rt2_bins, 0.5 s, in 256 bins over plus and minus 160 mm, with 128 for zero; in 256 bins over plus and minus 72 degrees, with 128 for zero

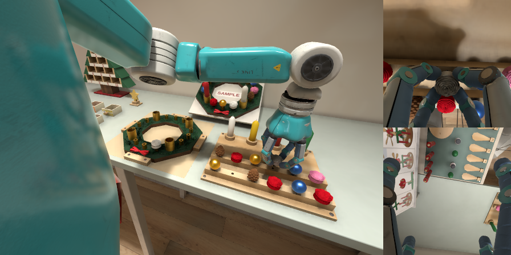R 521 -255 406, 0 0 -100, 0 100 0, 126, tips 0 -73 123, 72 0 123, 0 72 123, -72 0 123. L 458 211 49, -1 0 -100, 99 -15 -1, 23, tips 0 18 122, 18 0 122, 0 -18 123, -18 0 123. Base. Head 57 31. Camera 126 75 314, 47 72 -51, 83 -55 0

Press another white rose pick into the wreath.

0 128 128 128 128 128 128 0 128 128 128 128 128 128 128 128 128 128 128 128 117 196 159 128 128 147 241 128 128 128 128 128 129 128 128 128 128 128 128 128 128 128 128 128
